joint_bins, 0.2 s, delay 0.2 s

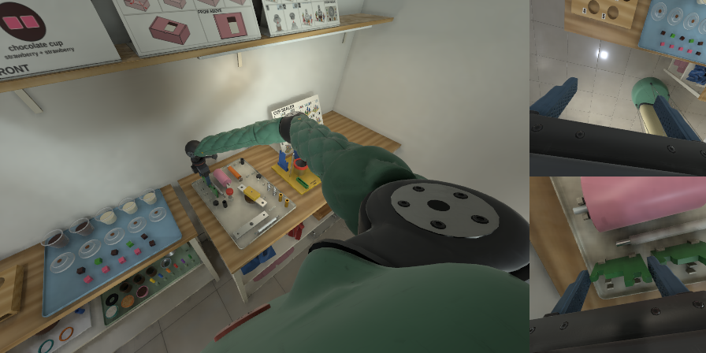R joints 70 32 -97 72 -102 68 -49, 889 -211 50, 0 0 -100, -100 -4 0, 82. L joints -7 108 12 105 109 -90 18, 626 636 593, 0 0 -100, 0 -100 0, 110. Torso joints 851. Base. Head -38 47. Camera 128 -44 830, 53 -42 -73, -61 -79 1

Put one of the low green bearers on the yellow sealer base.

128 128 128 128 128 128 128 189 128 128 128 128 128 128 128 255 128 128 128 128 128 128
